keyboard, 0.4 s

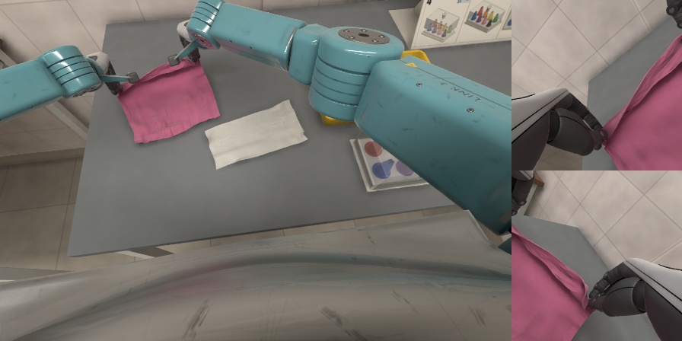R -158 471 530, -7 99 13, -48 -15 86, 0, tips 16 54 122, 21 67 124, 4 61 124. L -352 488 449, -7 99 14, 39 15 -91, 0, tips 19 -48 121, 16 -60 126, 4 -42 121. Base. Head -9 66. Camera 548, 0 91 41, 100 0 0

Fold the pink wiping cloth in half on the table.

R> d1 s2 k1 L> d1 r1 s2
